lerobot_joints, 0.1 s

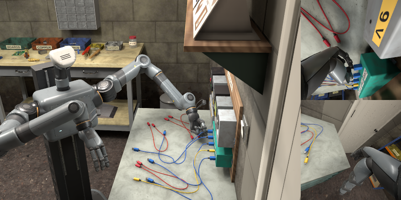R joints 79 58 -48 113 -113 95 -115, 501 -53 202, 0 0 -100, 100 0 0, 96, tips 17 -13 122, 29 106 123, 6 107 125, -18 107 121. L joints 80 122 -124 100 5 26 -89, 504 576 81, 99 -15 -6, 8 13 99, 0, tips 14 -42 104, 24 -50 108, 6 -45 64, -14 -43 57. Torso joints 566. Base. Camera 1508 -473 1002, -74 51 -45, 58 81 -3
{"right_j1.pos": 79.3, "right_j2.pos": 58.4, "right_j3.pos": -48.1, "right_j4.pos": 112.6, "right_j5.pos": -113.1, "right_j6.pos": 95.2, "right_j7.pos": -114.5, "right_grip.pos": 100, "right_thumb_x.pos": 16.8, "right_thumb_y.pos": -12.7, "right_thumb_z.pos": 121.9, "right_index_x.pos": 29.1, "right_index_y.pos": 106.0, "right_index_z.pos": 123.5, "right_middle_x.pos": 5.6, "right_middle_y.pos": 107.0, "right_middle_z.pos": 124.6, "right_ring_x.pos": -18.0, "right_ring_y.pos": 106.8, "right_ring_z.pos": 121.1, "left_j1.pos": 80.0, "left_j2.pos": 122.3, "left_j3.pos": -123.7, "left_j4.pos": 100.0, "left_j5.pos": 4.6, "left_j6.pos": 26.0, "left_j7.pos": -89.2, "left_grip.pos": 0, "left_thumb_x.pos": 14.5, "left_thumb_y.pos": -42.3, "left_thumb_z.pos": 104.2, "left_index_x.pos": 24.2, "left_index_y.pos": -49.6, "left_index_z.pos": 107.7, "left_middle_x.pos": 5.6, "left_middle_y.pos": -44.9, "left_middle_z.pos": 63.6, "left_ring_x.pos": -13.5, "left_ring_y.pos": -42.7, "left_ring_z.pos": 56.7, "t1.pos": 565.5, "forward.pos": 0.0, "left.pos": 0.0, "turn_left.pos": 0.0}

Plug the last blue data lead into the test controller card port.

{"right_j1.pos": 79.6, "right_j2.pos": 57.7, "right_j3.pos": -48.5, "right_j4.pos": 112.0, "right_j5.pos": -113.4, "right_j6.pos": 95.3, "right_j7.pos": -114.6, "right_grip.pos": 100, "right_thumb_x.pos": 16.8, "right_thumb_y.pos": -12.7, "right_thumb_z.pos": 121.9, "right_index_x.pos": 29.1, "right_index_y.pos": 105.9, "right_index_z.pos": 123.5, "right_middle_x.pos": 5.6, "right_middle_y.pos": 107.0, "right_middle_z.pos": 124.6, "right_ring_x.pos": -18.0, "right_ring_y.pos": 106.8, "right_ring_z.pos": 121.1, "left_j1.pos": 80.1, "left_j2.pos": 120.8, "left_j3.pos": -123.7, "left_j4.pos": 97.2, "left_j5.pos": 5.6, "left_j6.pos": 26.9, "left_j7.pos": -89.3, "left_grip.pos": 0, "left_thumb_x.pos": 20.5, "left_thumb_y.pos": -56.3, "left_thumb_z.pos": 97.1, "left_index_x.pos": 23.2, "left_index_y.pos": -31.8, "left_index_z.pos": 94.7, "left_middle_x.pos": 5.6, "left_middle_y.pos": -45.0, "left_middle_z.pos": 63.6, "left_ring_x.pos": -13.5, "left_ring_y.pos": -42.8, "left_ring_z.pos": 56.8, "t1.pos": 565.8, "forward.pos": 0.0, "left.pos": 0.0, "turn_left.pos": -0.1}
